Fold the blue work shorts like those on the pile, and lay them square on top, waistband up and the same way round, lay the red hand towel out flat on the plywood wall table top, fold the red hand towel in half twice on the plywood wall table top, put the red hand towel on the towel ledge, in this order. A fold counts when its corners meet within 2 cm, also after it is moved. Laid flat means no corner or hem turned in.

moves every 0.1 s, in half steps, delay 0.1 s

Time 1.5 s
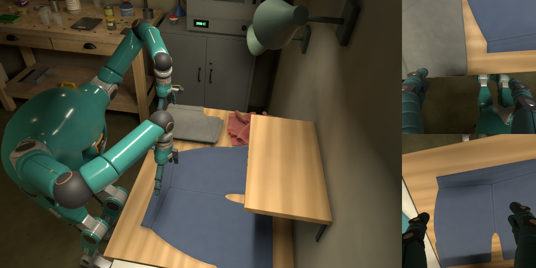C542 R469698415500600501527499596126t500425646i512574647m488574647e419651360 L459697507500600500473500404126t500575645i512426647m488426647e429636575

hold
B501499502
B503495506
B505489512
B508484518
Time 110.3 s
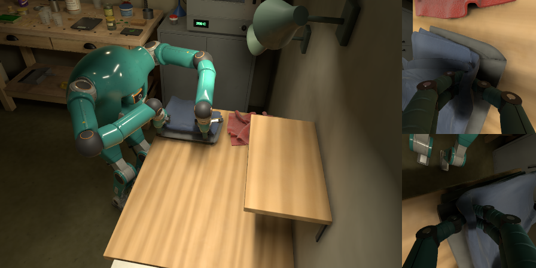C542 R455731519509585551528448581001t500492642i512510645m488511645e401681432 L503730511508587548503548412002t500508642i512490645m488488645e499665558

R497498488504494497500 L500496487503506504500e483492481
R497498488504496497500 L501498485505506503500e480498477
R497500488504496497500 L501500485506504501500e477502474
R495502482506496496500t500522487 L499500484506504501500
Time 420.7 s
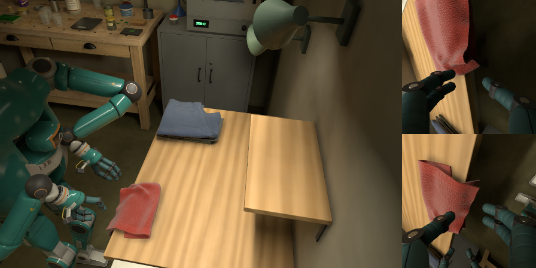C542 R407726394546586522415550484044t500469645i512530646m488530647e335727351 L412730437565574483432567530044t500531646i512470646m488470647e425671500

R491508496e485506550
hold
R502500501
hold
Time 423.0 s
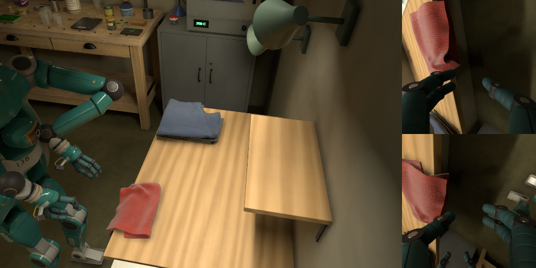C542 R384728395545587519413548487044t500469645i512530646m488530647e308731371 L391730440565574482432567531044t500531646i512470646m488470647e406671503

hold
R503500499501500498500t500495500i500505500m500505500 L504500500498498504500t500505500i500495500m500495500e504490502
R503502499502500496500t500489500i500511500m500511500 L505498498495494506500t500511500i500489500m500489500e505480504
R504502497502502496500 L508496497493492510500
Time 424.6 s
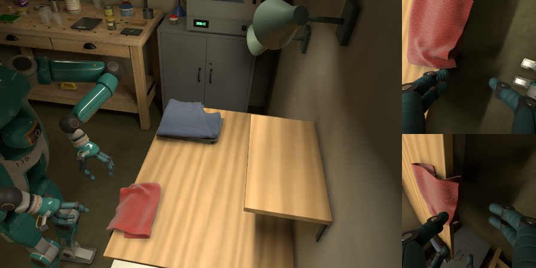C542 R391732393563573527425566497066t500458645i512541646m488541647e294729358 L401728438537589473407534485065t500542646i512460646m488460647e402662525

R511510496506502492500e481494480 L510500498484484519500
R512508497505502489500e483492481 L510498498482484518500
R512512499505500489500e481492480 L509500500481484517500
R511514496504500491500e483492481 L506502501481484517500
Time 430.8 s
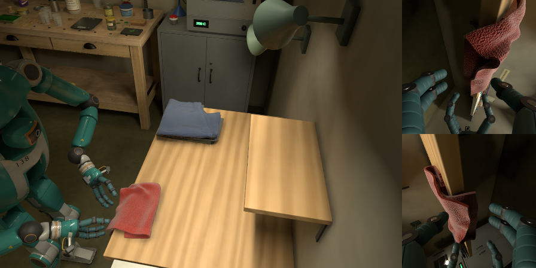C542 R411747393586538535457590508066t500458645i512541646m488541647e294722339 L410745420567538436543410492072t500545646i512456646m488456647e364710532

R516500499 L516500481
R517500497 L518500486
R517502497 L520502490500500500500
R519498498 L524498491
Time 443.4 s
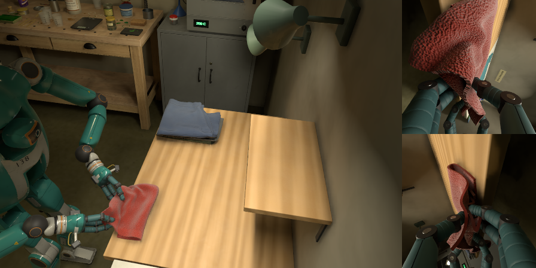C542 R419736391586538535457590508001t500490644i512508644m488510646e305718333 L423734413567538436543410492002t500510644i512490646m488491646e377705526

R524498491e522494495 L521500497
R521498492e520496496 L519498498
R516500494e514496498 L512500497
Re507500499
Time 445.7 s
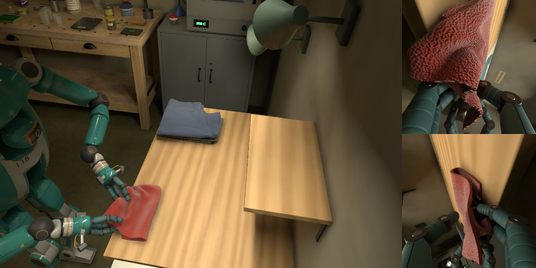C542 R424735389586538535457590508031t500475645i512523646m488524647e310717331 L428734412567538436543410492002t500510644i512490646m488491646e380703524

R482506505
R480508504
R482508505i500505501
R482510505
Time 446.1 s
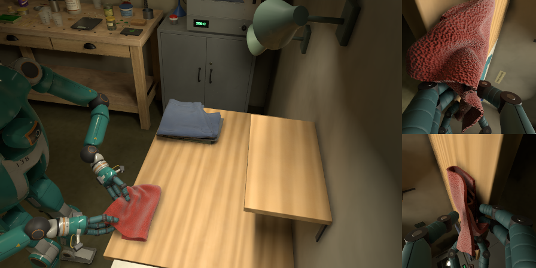C542 R421736389586538535457590508032t500475645i512525646m488524647e307717331 L428734412567538436543410492002t500510644i512490646m488491646e380703524

R485510504
R488510503i500497500
R488510503i500495500
R492508503
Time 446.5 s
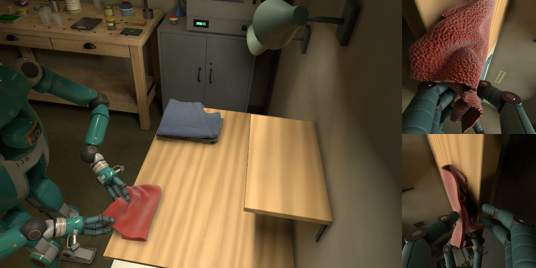C542 R417739390586538535457590508034t500475645i512528647m488524647e302718332 L428734412567538436543410492002t500510644i512490646m488491646e380703524

R497504501
R498504499
hold
hold
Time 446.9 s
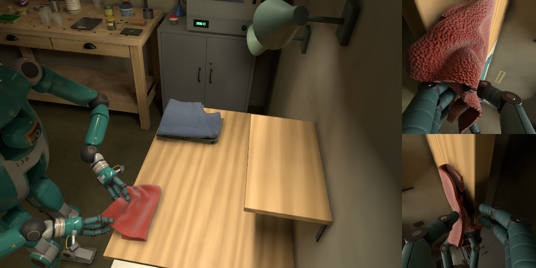C542 R416740390586538535457590508032t500475645i512524647m488524647e302718332 L428734412567538436543410492002t500510644i512490646m488491646e380703524

hold
R496502503t500497500i500502500m500503500e494504508
R493504506t500496500i500504500m500504500e491504509
R491504505t500495500i500504500m500505500e490502506
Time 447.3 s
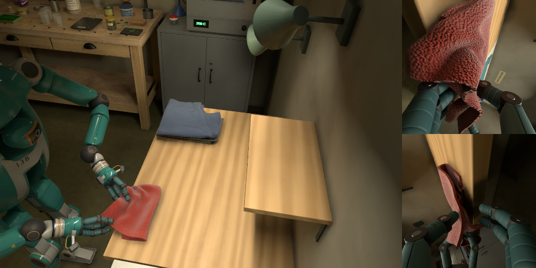C542 R416740391586538535457590508034t500474645i512525647m488525647e301719333 L428734412567538436543410492002t500510644i512490646m488491646e380703524

R489504504i500503500e489502504 L500502500
R488502503t500496500i500504500m500504500e488502503
R483504503t500497500i500504500m500504500e483502503
R480502504t500496500i500504500m500504500e482502505
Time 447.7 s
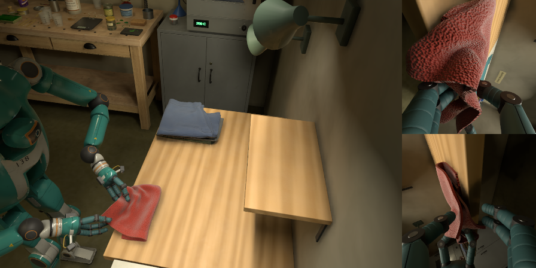C542 R413741392586538535457590508044t500469645i512530647m488530647e299719334 L428734412567538436543410492002t500510644i512490646m488491646e380703524

R482502505e482500505
R488502503e488500503
R490502502e490500502
R491504500e493500501
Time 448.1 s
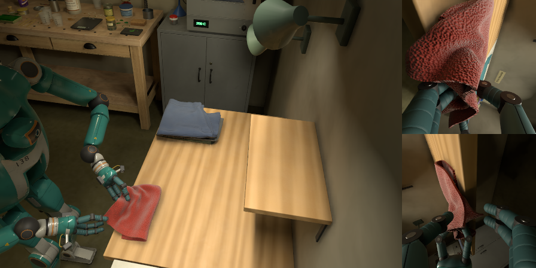C542 R409741392586538535457590508050t500466645i512533647m488533647e295719335 L428734412567538436543410492002t500510644i512490646m488491646e380703524

R493500501e493500501
Re497500501
hold
hold
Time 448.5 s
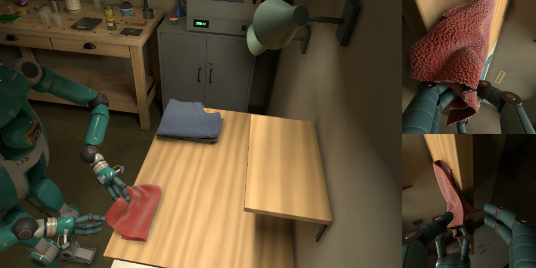C542 R408741392586538535457590508050t500466645i512533647m488533647e294719335 L428734412567538436543410492002t500510644i512490646m488491646e380703524

hold
hold
hold
R493492492500500504500t500502500i500497500m500497500
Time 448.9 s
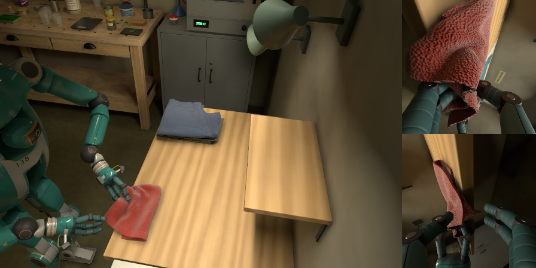C542 R408741392586538535457590508050t500466645i512533647m488533647e294719335 L428734412567538436543410492002t500510644i512490646m488491646e380703524

R485482484501500507500t500505500i500495500m500494500
R482474476502500510500i500495500
R482470474504500515500t500505500i500495500m500496500
R487466476503500517500i500497499m500497499e513468458
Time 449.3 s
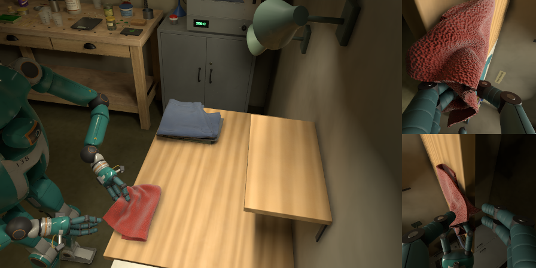C542 R405736388582544535450586510040t500470645i512528647m488527647e294714327 L428734412567538436543410492002t500510644i512490646m488491646e380703524

R491466482504500520500t500508498i500493498m500493498e524472463
R504466491503502521500t500501500i500499500m500499500e542478471
R517472501500502522500e561488483
R532470506499502521500
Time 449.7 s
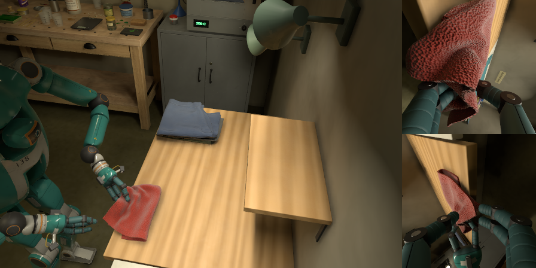C542 R405729386575556536437577511033t500474645i512525646m488525646e303709321 L428734412567538436543410492002t500510644i512490646m488491646e380703524

R544476510500504522500
R557474511501504521500i500501500
R560478513500504522500
R562482514500504522500e598486522
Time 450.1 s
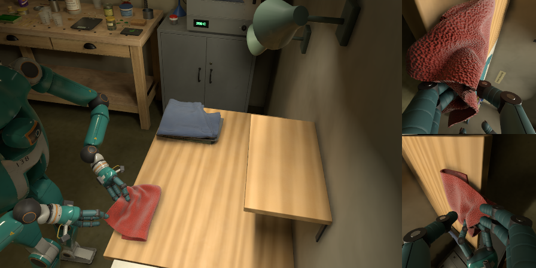C542 R415725388567566534427567513035t500473645i512526647m488525647e318708321 L428734412567538436543410492002t500510644i512490646m488491646e380703524

R561486516500504520500e590486529
R559492515500504518500e579482529
R555498515499502515500e570482529
R557502516498502513500e565484531
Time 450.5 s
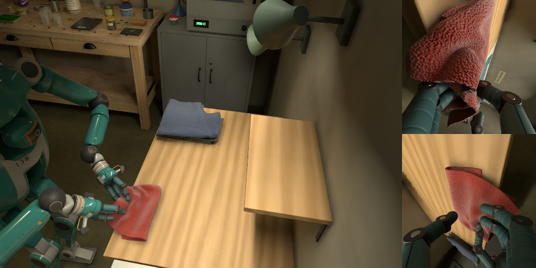C542 R429723392556576532417554515036t500473645i512526647m488525647e342703328 L428734412567538436543410492002t500510644i512490646m488491646e380703524

R560508518498502513500e562484536
R562508518499502511500
R559510519499502511500
R550516517499502511500
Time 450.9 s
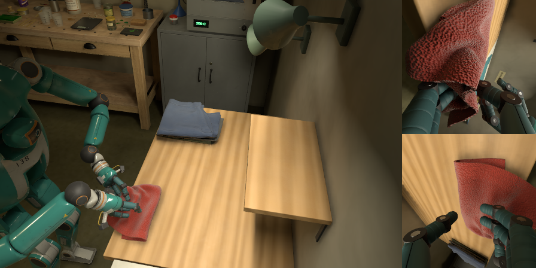C542 R441725395550581531413547516036t500473645i512526647m488525647e352700334 L428734412567538436543410492002t500510644i512490646m488491646e380703524

R541518513499502511500
R526520510498502508500
R513522506500500504500
R505526503
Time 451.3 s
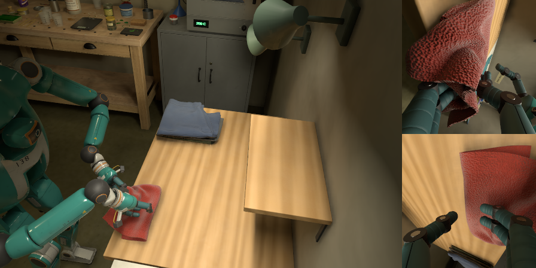C542 R449730398544585530410540517036t500473645i512526647m488525647e361697342 L428734412567538436543410492002t500510644i512490646m488491646e380703524

R502524501500500500500
R502514501
hold
hold
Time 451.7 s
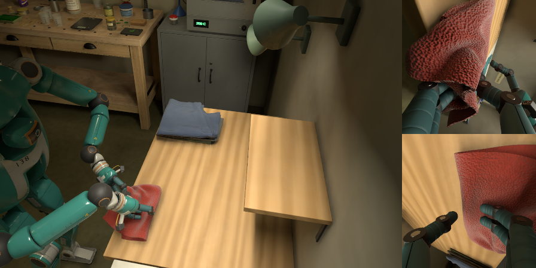C542 R449733398544585530410540517036t500473645i512526647m488525647e361698343 L428734412567538436543410492002t500510644i512490646m488491646e380703524

hold
R500504500
R500510500
R500512500
R500510500
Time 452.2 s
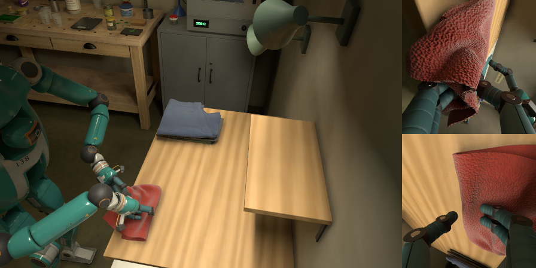C542 R449734398544585530410540517035t500473645i512526646m488525647e361698343 L428734412567538436543410492002t500510644i512490646m488491646e380703524

hold
R500504500
hold
Ri500502501
hold
R500504500
Ri500503501
hold
R500504500
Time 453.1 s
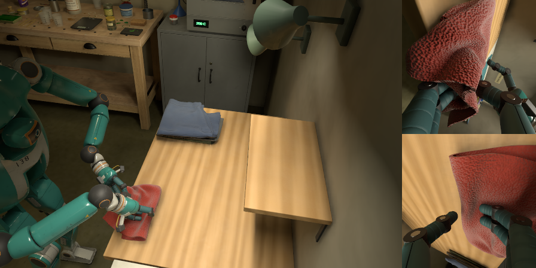C542 R449735398544585530410540517035t500473645i512525646m488525647e360698343 L428734412567538436543410492002t500510644i512490646m488491646e380703524

Ri500504501
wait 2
R504504500i500505502 L500502500
R507504499
R510504498 L499504502
R512504497i500504501 L499506502
R513504495 L501508503
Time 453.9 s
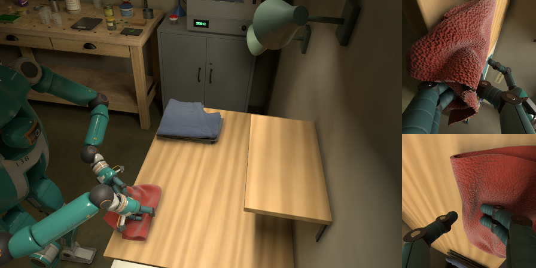C542 R450735398543585530410540517036t500473645i512526647m488525647e361698344 L428735412567538436543410492002t500510644i512490646m488491646e379703524

R513504495 L499506502
R515506496 L501506503
R515506496i500502501 L501508503
R513506495 L501510503
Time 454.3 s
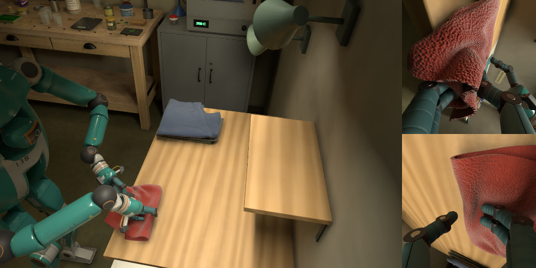C542 R452735398543585531410540517036t500473645i512528647m488525647e363697345 L428735413567538436543410492002t500510644i512490646m488491646e379704525

R513506495i500501501 L500512504
R512504497
R512504497 L503510504
Ri500501501 L505508503
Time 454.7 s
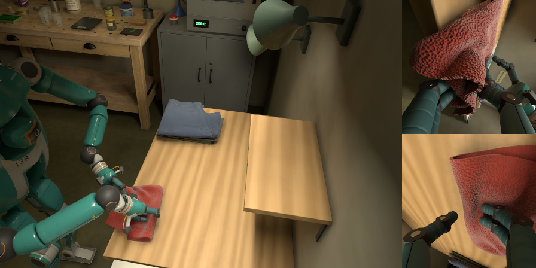C542 R455735397543585530410540517036t500473645i512527647m488525647e364696346 L427736413567538436543410492002t500510644i512491646m488491646e378704525

hold
hold
L509502504t500476486i500518490m500519490
Ri500500501 L512496503t500487493i500509495m500509495
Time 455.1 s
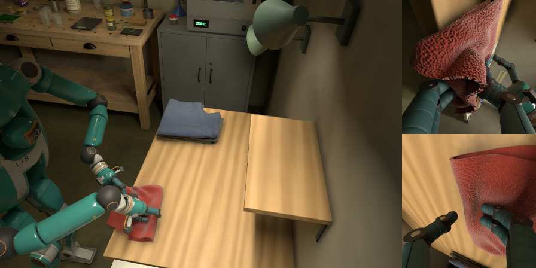C542 R455735397543585530410540517036t500473645i512527647m488525647e365695346 L427736413567538436543410492002t500510644i512491646m488491646e378704525

Ri500500501 L512494503t500506500i500493500m500493500
Ri500500501 L510494502t500507501i500495501m500494501
Ri500501500 L505498503t500516502i500486501m500486501
Ri500501500 L501498503t500509501i500490501m500492501
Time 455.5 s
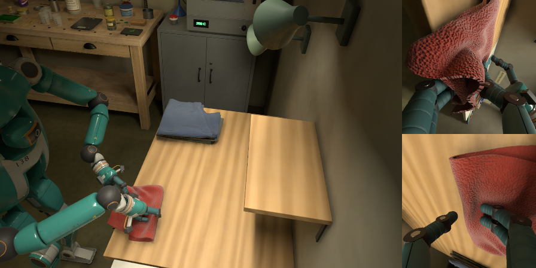C542 R455735397543585530410540517036t500473645i512526647m488525647e365695346 L428735413567538436543410492012t500515645i512487646m488486646e379703525

Lt500509500i500484500m500491500
Ri500501500 L497500501t500503500i500488501m500497500
L490500502t500504500i500485501m500496500
L486504502t500503500i500486501m500497500
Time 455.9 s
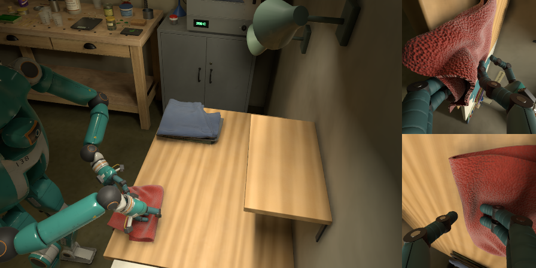C542 R456735397544585530410540517035t500473645i512526646m488525647e365695346 L427734414567538436543410492032t500525645i512477646m488476647e379703526

L485504504i500487501m500497500
L483504503t500503500i500488501m500497500
L483508503t500502500i500488501
L486512502t500502500i500490501m500498500
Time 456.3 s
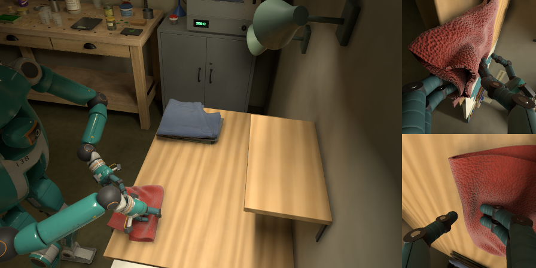C542 R456735397544585530410540517035t500473645i512525646m488525647e364695346 L424734415567538436543410492042t500528645i512467646m488473647e377704527

R501504498i500502501 L487512500i500504500
L487512500t500503500i500506500m500497500
L486512502
L483514503t500504500i500501500m500496500
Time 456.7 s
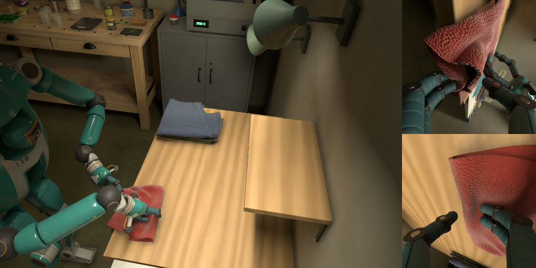C542 R456735397544585530410540517035t500473645i512526646m488525647e364695346 L421737415567538436543410492045t500531645i512466647m488470647e375706527

L483514503
Ri500502501 L483512503
L480510504
L480506504t500502500i500499500m500498500
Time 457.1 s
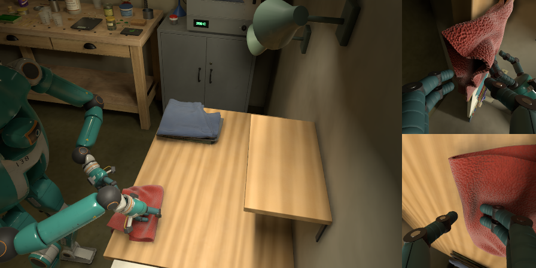C542 R456735397544585530410540517036t500473645i512526646m488525647e364695346 L417740416567538436543410492050t500534645i512467647m488467647e372708528

L483506503
L486506502t500501500m500499500
L490504502
hold
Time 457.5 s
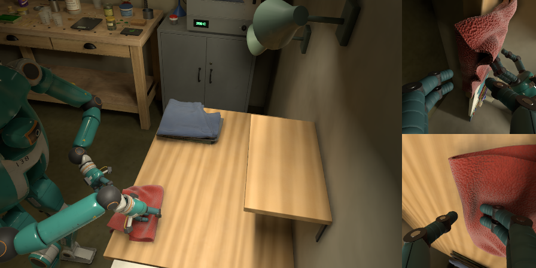C542 R456735397544585530410540517036t500473645i512526646m488525647e364695346 L413741416567538436543410492052t500535645i512466647m488466647e369709529

Ri500503501 L500500500
hold
R501504498t500496500i500507501m500505500
R498494499t500494500i500510501m500507500
R495484497i500511501m500506500
R492474498i500511500
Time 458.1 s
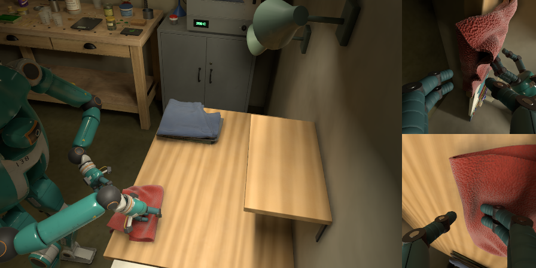C542 R455734397544585530410540517041t500470645i512527647m488529647e364695345 L413741416567538436543410492052t500535645i512466647m488466647e369709529

R487466498i500508500
R481470498500500496500i500502500
R474482494499500493500i500496500e475516482
R464492492499498488500
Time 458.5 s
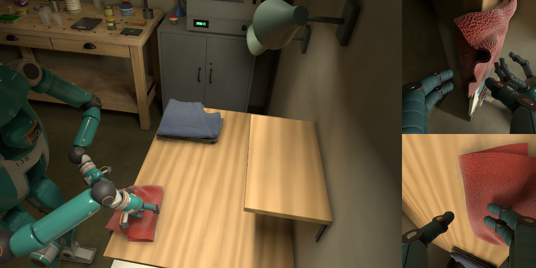C542 R452728397546584530411542517050t500467645i512537647m488532647e362696341 L413741416567538436543410492052t500535645i512466647m488466647e369709529

R457494488501498485500i500496500
R451494488501498485500
R444496487501498485500
R442498486501498485500
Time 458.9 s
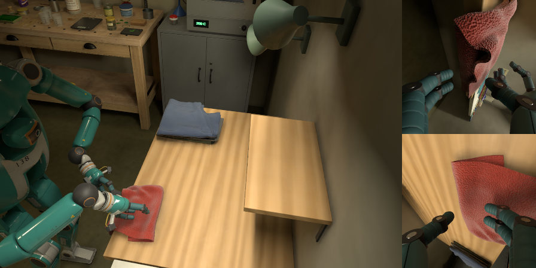C542 R443726394553579530415551515048t500467645i512533647m488532647e354700336 L413741416567538436543410492052t500535645i512466647m488466647e369709529

R440500487501498485500
R440500491501498485500e432526476
R441502494499498484500
R446504497499498484500
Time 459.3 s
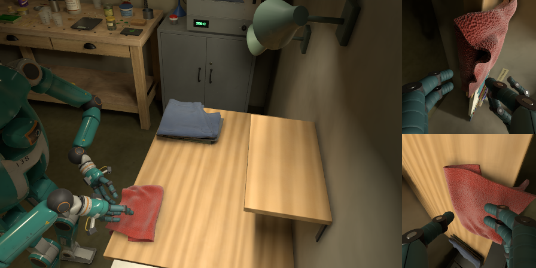C542 R430725392562572531422561515048t500467645i512533647m488532647e339705328 L413741416567538436543410492052t500535645i512466647m488466647e369709529

R449504500500498482500
R447508504500498482500
R445514509500496480500e421524498
R445522509499496479500e413526505
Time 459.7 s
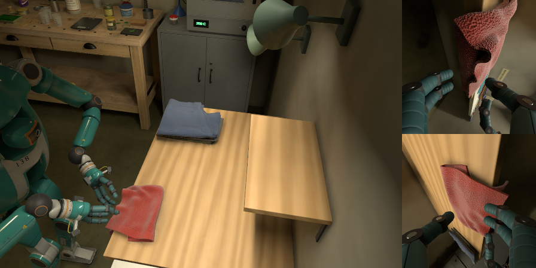C542 R419726391570563532430571513048t500467645i512533647m488532647e324709325 L413741416567538436543410492052t500535645i512466647m488466647e369709529

R448528506499496479500e412522507
R459530507500496480500e418516510
R469534505500496480500e427514514
R483536503498496481500e442514519
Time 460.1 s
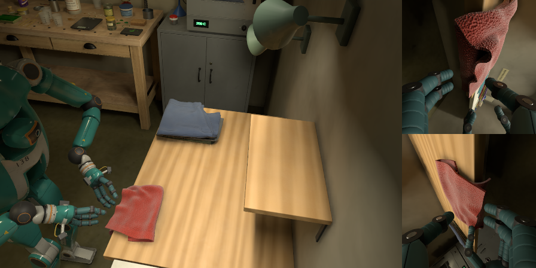C542 R408731393578552534442581511048t500467645i512533647m488532647e306714326 L413741416567538436543410492052t500535645i512466647m488466647e369709529

R494542504497498483500e459516525
R504538506498500486500e474516527
R508538506498500490500e483516527
R509532504499500493500
